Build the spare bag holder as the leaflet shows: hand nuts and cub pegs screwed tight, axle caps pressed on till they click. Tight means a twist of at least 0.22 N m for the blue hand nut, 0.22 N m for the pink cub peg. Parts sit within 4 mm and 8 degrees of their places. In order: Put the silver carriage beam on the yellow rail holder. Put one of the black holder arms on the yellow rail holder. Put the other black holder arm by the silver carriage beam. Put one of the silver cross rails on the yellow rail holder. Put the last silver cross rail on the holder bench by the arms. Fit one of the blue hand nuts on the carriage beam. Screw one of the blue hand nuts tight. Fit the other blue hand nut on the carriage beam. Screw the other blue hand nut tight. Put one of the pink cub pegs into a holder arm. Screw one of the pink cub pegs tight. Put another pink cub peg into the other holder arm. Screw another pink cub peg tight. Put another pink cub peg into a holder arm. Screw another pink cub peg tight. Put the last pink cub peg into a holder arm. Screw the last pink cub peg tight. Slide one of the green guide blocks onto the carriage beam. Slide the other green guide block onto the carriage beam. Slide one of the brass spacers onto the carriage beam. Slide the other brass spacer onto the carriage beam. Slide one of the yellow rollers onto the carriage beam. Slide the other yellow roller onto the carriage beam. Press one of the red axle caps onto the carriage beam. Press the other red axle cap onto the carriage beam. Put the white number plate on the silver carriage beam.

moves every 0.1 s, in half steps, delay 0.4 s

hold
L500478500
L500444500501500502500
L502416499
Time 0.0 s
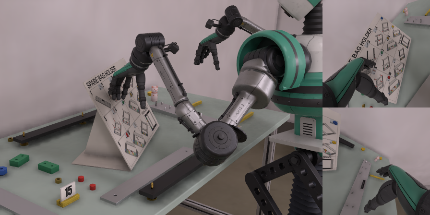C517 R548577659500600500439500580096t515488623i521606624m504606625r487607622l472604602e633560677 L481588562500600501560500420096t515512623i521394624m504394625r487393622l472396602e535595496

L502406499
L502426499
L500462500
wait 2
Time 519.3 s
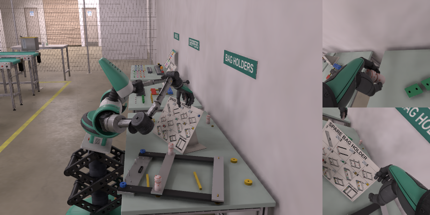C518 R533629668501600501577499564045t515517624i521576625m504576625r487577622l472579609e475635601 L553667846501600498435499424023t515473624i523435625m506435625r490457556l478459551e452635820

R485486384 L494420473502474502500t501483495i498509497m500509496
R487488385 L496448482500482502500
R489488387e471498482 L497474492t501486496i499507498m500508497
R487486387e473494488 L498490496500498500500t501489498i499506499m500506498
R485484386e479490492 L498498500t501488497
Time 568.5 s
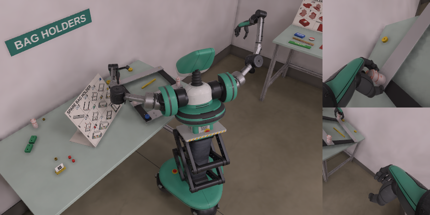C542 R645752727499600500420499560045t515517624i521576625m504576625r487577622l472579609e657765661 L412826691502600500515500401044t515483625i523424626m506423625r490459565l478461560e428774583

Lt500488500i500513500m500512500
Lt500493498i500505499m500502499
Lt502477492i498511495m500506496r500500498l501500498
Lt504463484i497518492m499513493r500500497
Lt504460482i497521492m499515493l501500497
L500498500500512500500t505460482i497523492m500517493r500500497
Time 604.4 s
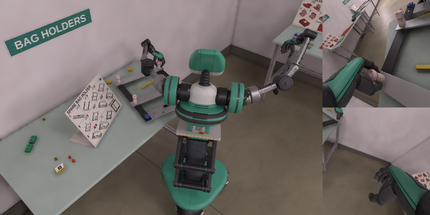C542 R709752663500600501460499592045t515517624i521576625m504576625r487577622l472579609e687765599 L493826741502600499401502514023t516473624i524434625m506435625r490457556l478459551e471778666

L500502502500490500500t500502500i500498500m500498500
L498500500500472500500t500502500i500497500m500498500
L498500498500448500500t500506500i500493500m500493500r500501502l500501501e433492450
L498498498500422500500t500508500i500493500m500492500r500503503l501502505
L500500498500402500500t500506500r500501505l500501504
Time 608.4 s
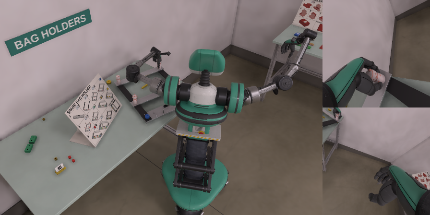C542 R709752663500600501460499592045t515517624i521576625m504576625r487577622l472579609e687765600 L492825740500600499474499403023t515473624i524434625m506434625r491460557l479460552e447776641

L500500502500606498500t500481494i498509498m500508497r500498499
L500500502500608498500t500479493i498510497m500509496
L502500500500604498500t500477493i498511497
L502500500500578500500
L502500500500546500500m500510496
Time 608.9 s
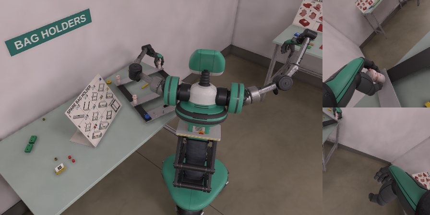C542 R709752663500600501460499592045t515517624i521576625m504576625r487577622l472579609e687765600 L493825741501600499414500449024t516473624i524433625m506434625r490458556l478458551e451776648

Lt500478493i499511497
L500500500498506500500
hold
Lt500480493i498510497m500509496
Lt500484495i498508498m500507497
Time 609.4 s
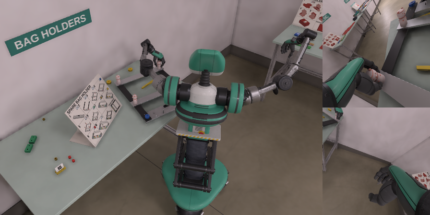C542 R709752663500600501460499592045t515517624i521576625m504576625r487577622l472579609e687765600 L493826741502600500401502513023t516472624i523433625m506434625r490457556l478458551e469779665

L500500500500498502500t500494498i499503499m500503499
L500498500500496500500t500501500i501500500m500499500
L500500500500494500500t500501500i500499500
L500500500500494500500t500501500i500498500m500498500
L498500500502480502500t500502500i500497500m500497500e469490480
L498500500500458500500t500505500i500495500m500495500r500500501l500500501
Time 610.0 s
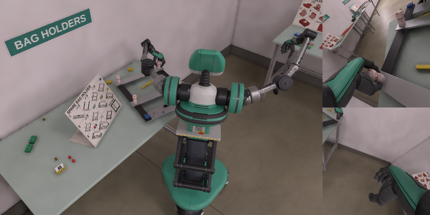C542 R709752663500600501460499592045t515517624i521576625m504576625r487577622l472579609e687765600 L493826741502600499401502513024t515473624i524433625m506434625r490457556l478458551e471779666

L498498498500428500500t500509500i500491500m500493500r500502504l500502504
L498500498502406500500t500507500i499494500m500494500r500501503l500501503
L500498498502396500500t500503500r500502506l501502505e422492416
L502496498502396498500l500500503
L502496498502398500500r500500504l500500503
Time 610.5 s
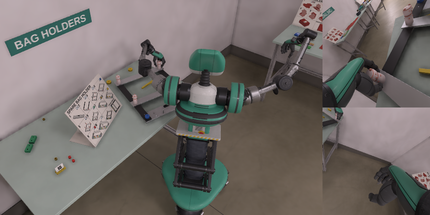C542 R709752663500600501460499592045t515517624i521576625m504576625r487577622l472579609e687765600 L493826741501600499400501497032t515477624i524429625m506430625r490457556l478458551e465777662

L502498498502402500500r500500502l500500502
L502498500502404500500r500500502
L500498500502404500500r500500502e497490495
L500498500502402502500r500500502l501500501
L500498500502398502500e523478532
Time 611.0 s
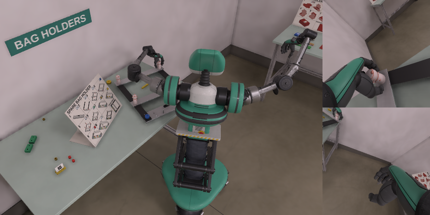C542 R709752663500600501460499592045t515517624i521576625m504576625r487577622l472579609e687765599 L492826740501600498444499417044t515483624i523423625m507424625r490459564l478460557e447776642

L500500500500394502500
L500498500500390502500l500501501e551468561
L500498500498402502500
L500498500498434502500
L500498500498466502500
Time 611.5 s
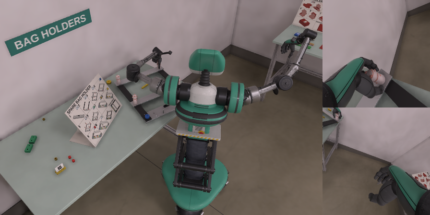C542 R709752663500600501460499592045t515517624i521576625m504576625r487577622l472579609e687765599 L493826740502600499518499402044t515483624i523423625m507424625r490460566l479460559e448774644

L498498498498486502500
hold
L500500500
hold
hold
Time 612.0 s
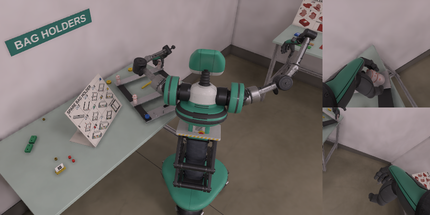C542 R709752663500600501460499592045t515517624i521576625m504576625r487577622l472579609e687765600 L493826740502600500576498435044t515483624i523423625m507424625r490460566l479461560e458769655

Lt500498500i500501500m500501500
Lt500493500i500507500m500507500
Lt500488500i500512500m500511500
Lt500493500i500508500m500507500
Lt500493498i500503499m500502499r500500499l500500499
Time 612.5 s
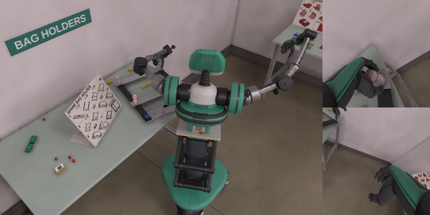C542 R709752663500600501460499592045t515517624i521576625m504576625r487577622l472579609e687765600 L493826740501600499577499436044t515483624i523423625m507424625r490460566l479461560e459769656

Lt502481494i499506498m499506497r500500497l501500498
Lt503469488i498513496m499513494l501500497
Lt504466486i498515495m499515494r500500497
Lt504465485i498517494m500516493r500500497l501500497
L498498500500518500500t504465485m500517493r500500497
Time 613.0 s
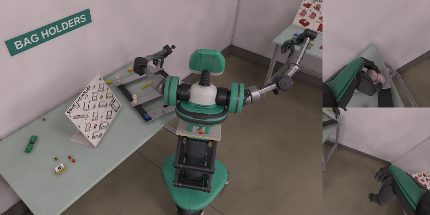C542 R709752663500600501460499592045t515517624i521576625m504576625r487577622l472579609e687765600 L493826740501600499577499436025t515473624i523433625m506433624r490460565l479461559e459769656

L498498500500540500500t504466486i498516495m500516494r500500497l500500498
L496500501500570500500t504469488i498514496m499515495r500500497l500500498
L496500501500594498500t503471489i498513496m499513495l500500498e446518443
L496500501500606498500t502474491i498511497m500511496r500499497l500499498
L498500500500610498500t501477492i499510497m500509496
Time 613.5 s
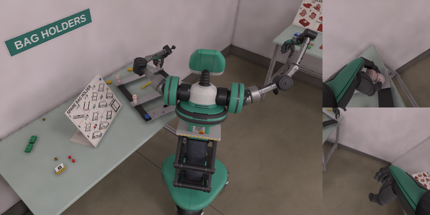C542 R709752663500600501460499592045t515517624i521576625m504576625r487577622l472579609e687765600 L493826740501600499572499430023t515472624i524434624m506434624r490460561l480461555e459769655

L498500500502606500500t501479494i499509498m500509497l500499499
L498500500502600500500t500480494i499508498m500508497r499499499l500499499
L496500501500598498500l500499499
L496500503500596498500t500481494r499499499l500499499
L498500502500598498500r500498499e526500538
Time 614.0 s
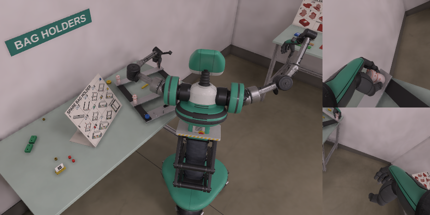C542 R709752663500600501460499592045t515517624i521576625m504576625r487577622l472579609e687765600 L493826740501600499488499401023t516473624i524434625m506434624r491459557l479460552e447775642

L498500502500602498500t500479493i499510497m500509497l500499500
L498500502500606498500t500478493
L500500502500606498500m500510497
L500500502500598500500i498511497m500510496e597502587
R500500500 L502500502500572500500
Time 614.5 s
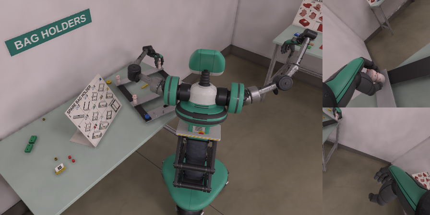C542 R709752663500600501460499592045t515517624i521576625m504576625r487577622l472579609e687765600 L493825740501600499422500437024t516472624i524434625m506434625r490457556l478459551e449776645

L502500502500542500500
L500500500500518500500
hold
L500500500500502500500
hold
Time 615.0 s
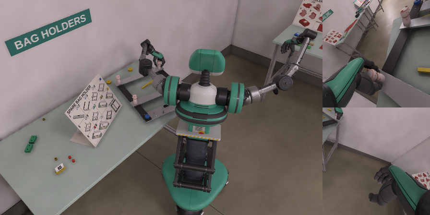C542 R709752663500600501460499592045t515517624i521576625m504576625r487577622l472579609e687765600 L493826741502600499401502511023t516472624i524433625m507434625r490457556l478458551e470777665

Lt499479493i499510497
Lt499484495i499508498m500508497
L500500500500498500500t500495499i499503499m500503499
L500500500500494500500t500501500i500499500m500499500
Lt500501500i500498500m500498500
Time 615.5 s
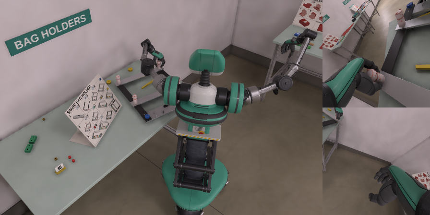C542 R709752663500600501460499592045t515517624i521576625m504576625r487577622l472579609e687765600 L493826741502600499401503514023t516472624i524434625m507434625r490457556l478458551e471778666

L500500500500494502500t500501500i500498500m500498500
L500500500500478502500t500502500i500498500m500498500
L498500500500454500500t500506500i500495500m500495500r500501501l500501501
L498498498500426500500t500509500i500493500m500493500r500501502l500500503
L498498498500404500500t500507500r500502506l500501504e417490419
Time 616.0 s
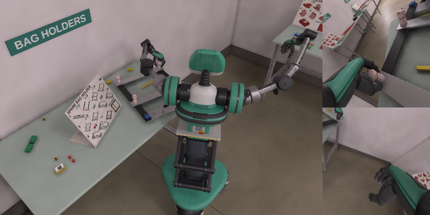C542 R709752663500600501460499592045t515517624i521576625m504576625r487577622l472579609e687765600 L493826741502600499401502511028t516474624i524432625m507432625r490457556l478458551e470778665

L499498496502396500500t500503500r500501504l501503504
L501498496504396497500r500503504l501502505
L502498498504400499500r500502504
L502498500502404500500
L502498500502406500500l500500502e489488484
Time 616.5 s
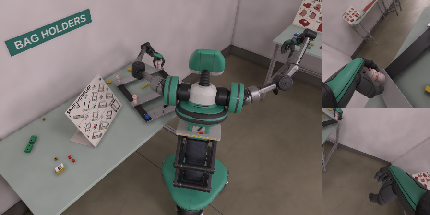C542 R709752663500600501460499592045t515517624i521576625m504576625r487577622l472579609e687765600 L492826741501600498410500455043t515483624i524424625m507424625r490459560l478459554e456776653

L502498500502406500500r500499501
L500498500500404500500r500499501
L500502500500398500500r500499501
L500500500500394502500e538472549
L500500500500392502500
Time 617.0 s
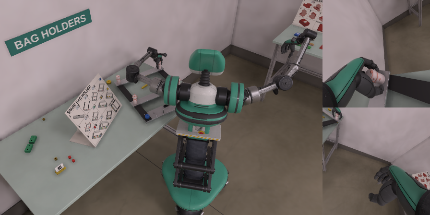C542 R709752663500600501460499592045t515517624i521576625m504576625r487577622l472579609e687765599 L492826740501600499475500403044t515483624i524424625m507424625r490461565l478461559e446775641

L500498500498402502500e559468562
L500500500498434502500
L500498500498464502500
hold
hold
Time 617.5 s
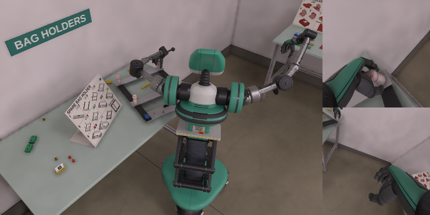C542 R709752663500600501460499592045t515517624i521576625m504576625r487577622l472579609e687765599 L493826740502600500560499420044t515483624i524424625m507424625r490460566l478461560e453770649

hold
hold
Lt500496500i500504500m500504500
Lt500490500i500510500m500509500
Lt500488500i500511500m500511500
Lt500494499i499502500m499502500l501500499
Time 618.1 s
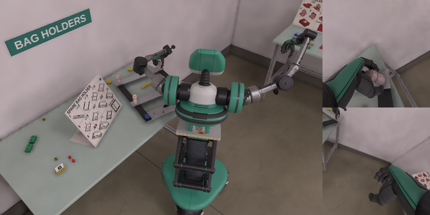C542 R709752663500600501460499592045t515517624i521576625m504576625r487577622l472579609e687765599 L493826740501600499577499436044t515483624i524424625m507424625r490460566l478461560e459768655

Lt501482495i499507498m499507497r500500498l501500497
Lt503469488i498514495m499513494r500500497
L498500500500508500500t504465485i498517494m500516493r500500497l501500497
L498498500500528500500t504465484i498518494m500517493r500500497l501500497
L498498500500554500500t503466485r500500497
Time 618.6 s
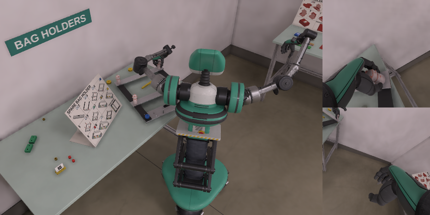C542 R709752663500600501460499592045t515517624i521576625m504576625r487577622l472579609e687765599 L493826740501600499577499436026t515473624i524433625m506433625r490460565l479461559e459768655

L498500500500582500500t503467487i497516495m499516494r500500497l500500498
L498500500500602498500t503470489i497514496m499515495r500500497l500500498
L496500501500610498500t503474490i497512496m499513495l500500498
L496500501500608500500t502477492i498511497m500511496r500499498l500499498
L498500500502604500500t501479493i498510497m500510496
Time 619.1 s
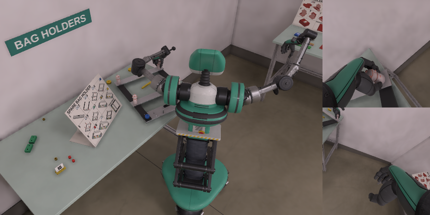C542 R709752663499600501460499592045t515517624i521576625m504576625r487577622l472579609e687765599 L493826740501600499558499419023t515472624i525434625m507433624r490460561l479461555e456769652

L498500502502598498500t501480494m500509497r499499498
L498500502500596498500t500481494i499509497r499499499l500499499e507500515
L498500502500596498500t500482494m500508497
L498500502500600498500t500481494r500498499l500499499
L498500502500606498500t500478493i499511498m500510497
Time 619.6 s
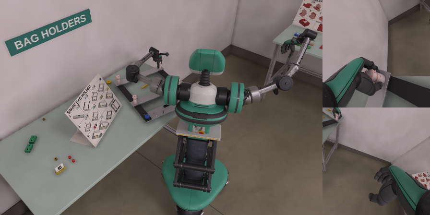C542 R709752663500600501460499592045t515517624i521576625m504576625r487577622l472579609e687765599 L493825740501600499463499407023t516472624i523434625m506434625r490459557l479460552e447776641

L500500502500608498500t501476492i498512497m500511496
L500500502500604498500
L502500502500586498500t500477492
L502500500500556500500t500479493
L502500500500528500500i498511497m499510496
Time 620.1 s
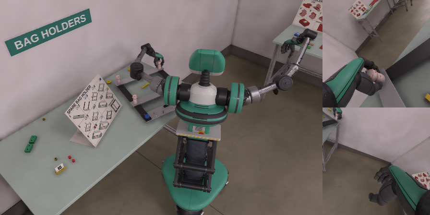C542 R709752663500600501460499592045t515517624i521576625m504576625r487577622l472579609e687765600 L492825741501600499405501470023t516472624i524433625m506433625r490457556l478458551e457776654

L500500500500512500500t500480493
hold
hold
hold
L500500500500496502500t499490498i500505499m500505499
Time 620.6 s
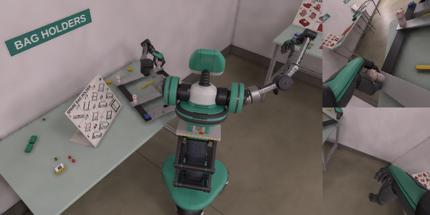C542 R709752663500600501460499592045t515517624i521576625m504576625r487577622l472579609e687765600 L493826741502600499401503513023t516472624i523433625m506434625r490457556l478458551e470778665

L500500500500494502500t500499500i500500501m500500501
Lt500501500i500499500m500499500
L500500500500494500500t500501500i499498500m500498500
L498500500500478500500t500501499i500498499m500498499
L498500500500454500500t500502500i500497500m500497500
L498500498500426500500t500509500i500492500m500492500r500500503l500501503e421490432
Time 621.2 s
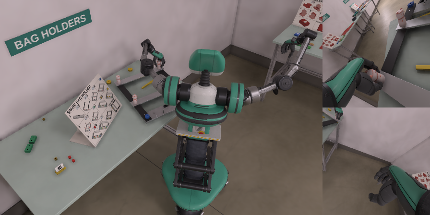C542 R709752663500600501460499592045t515517624i521576625m504576625r487577622l472579609e687765600 L493826741502600499401502512025t516473624i524433626m505433625r490457556l478458551e470778665

L500498498502404500500t499508500i500491500r500501504
L499496496502396500500i500495500m501495500r500503505l501502506
L501498496502396500500i501500500r500502505l500501504
L502498500502400500500r500500504l500500503
L502500500504402499500i500501500r500499503l500500502
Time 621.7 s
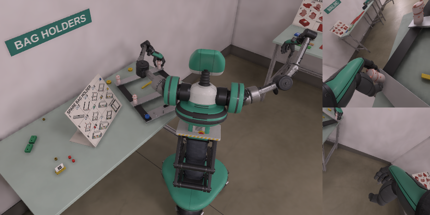C542 R709752663500600501460499592045t515517624i521576625m504576625r487577622l472579609e687765600 L492826741501600498402501482034t516477624i523428625m506429625r490457557l478459551e460777658

L502498500502404500500r500500502l501501502
L502498498502402500500l501500501e500488500
L502498500500400500500r500501501l501500501
L502500500500396500500l500500501e526476538
L500500502500392502500r500500501
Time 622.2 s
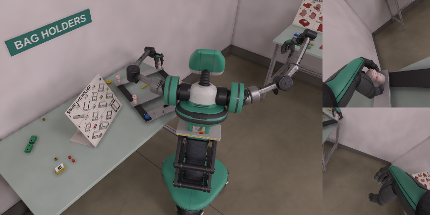C542 R709752663500600501460499592045t515517624i521576625m504576625r487577622l472579609e687765599 L492826740501600499453499412044t515483624i524424625m507424625r490459564l478460558e447777642

L498500502500390502500
L500498500500406502500e557472560
L500500498498436502500
L500496498498468502500
L500500498498488502500
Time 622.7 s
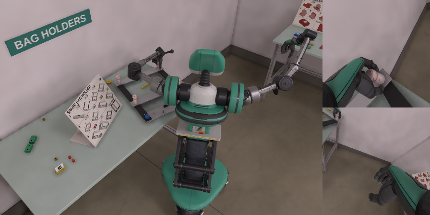C542 R709752663500600501460499592045t515517624i521576625m504576625r487577622l472579609e687766600 L493826740502600499538499408044t515483624i524424625m507424625r490460566l479461559e451773647

hold
hold
hold
Lt500495500i500505500m500504500
Lt500490500i500511500m500510500
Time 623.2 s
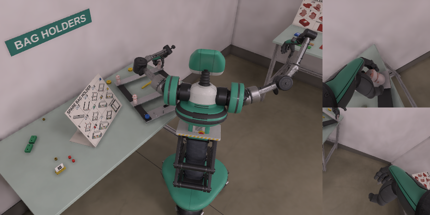C542 R709752663500600501460499592045t515517624i521576625m504576625r487577622l472579609e687765600 L493826740501600500577499437044t515483624i524424625m507424625r490460566l479461560e459769655

Lt500489500i500511500m500511500
Lt500492501i500506500m500504501
Lt500502500i500501499m500501500
Lt501490497i499507498m499505498r500500499l500500499
Lt502476492i498513496m499512495r500500497l501500497
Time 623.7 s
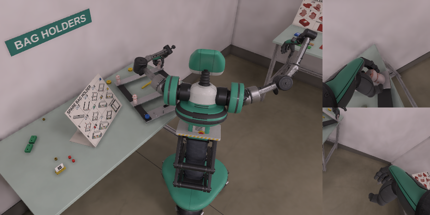C542 R709752663500600501460499592045t515517624i521576625m504576625r487577622l472579609e687765600 L493826740501600499578499437028t515475624i524433626m507432625r490460566l479461560e459769656

Lt503469488i498517495m499515494
L500500500500510500500r500500497l501499497
L500500500500530500500t503470488i498517494m500515494r500500497l501500497
L498500500500558498500t502472490i497516495m500514495r500500497l500500498
L498500500498584498500t502474491i497515495m500512495r500500497l500500498
L498502498498602498500t502477492i498513496m500511496r500500497l500500498
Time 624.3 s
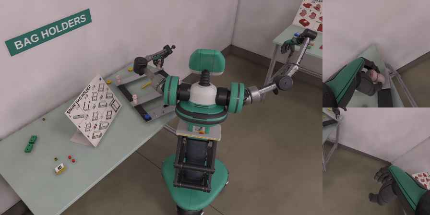C542 R709752663500600501460499592045t515517624i521576625m504576625r487577622l472579609e687765600 L493826740500600499577499437023t516473624i524435625m506435625r490460563l479461557e459769656

L498502498500610500500t501481494i498511497m500509497l500499498
L498502498500608498500t501483495i498510497m500507497r500499498l500499498
L498502498500602498500t500485496i498509498m500506498e484512479
L498502500500598498500t500486496i499509498l500499499
L498500500500596498500t500485496r499499499
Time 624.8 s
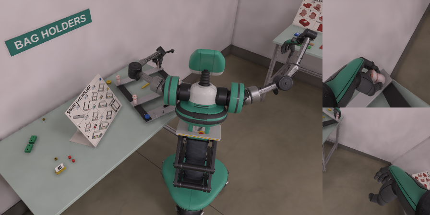C542 R709752663499600501460499592045t515517624i521576625m504576625r487577622l472579609e687765600 L493826740501600499523499403023t516473624i524435625m506435625r491460559l479460553e450773646

L498502500500596498500t500482495i498511497m500508498l500499499
L498502500500600498500t500481495r499499499
L498502500498606500500r500499499e554496567
L498502500498606500500t500482495r500498499
L498502502498604500500t500483495i499510497m500507497
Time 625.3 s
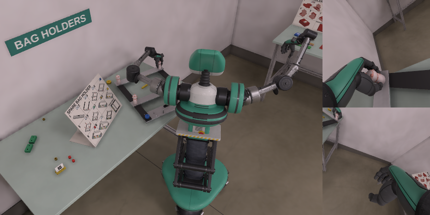C542 R710752663500600501460499592045t515517624i521576625m504576625r487577622l472579609e687765600 L493825740501600499440500420024t516473624i524435626m506435625r490459557l478459551e447776642

L498502500498582498500t499485495
L500502500498552498500t499485496m500507498
L500500500498526500500t499486496m500506498
Lt499484495m500507498
hold
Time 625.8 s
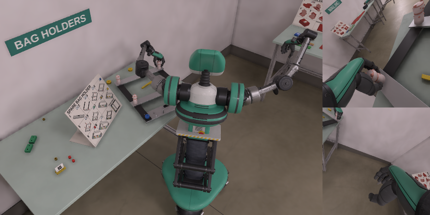C542 R710752663500600501460499592045t515517624i521576625m504576625r487577622l472579609e687765600 L493826741502600500400502502024t516473624i524434626m506435625r490457556l478458551e466778663

hold
L500500500500498500500t499488497i498508498m500505498
L500500500500494500500t500497499i500502499m500502499
Lt500501500i500499500m500499500
L498500500498494502500t500501500i500498500m500499500
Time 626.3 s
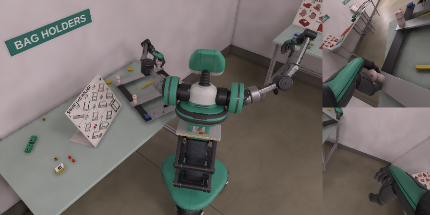C542 R709752663500600501460499592045t515517624i521576625m504576625r487577622l472579609e687765600 L493826741502600499401502514024t516473624i524435626m506434625r490457556l478458551e471778666

L498500500500478502500t500502500i500498500m500498500
L500500500500454500500t500502500i500498500m500498500
L498500498500424500500t500506500i500493500m500494500r500501502l500501501e419490432
L498500498500404500500t500507500i499490499m500492500r500502504l500502504
L499498496502396500500i499493499r500504505l500501503
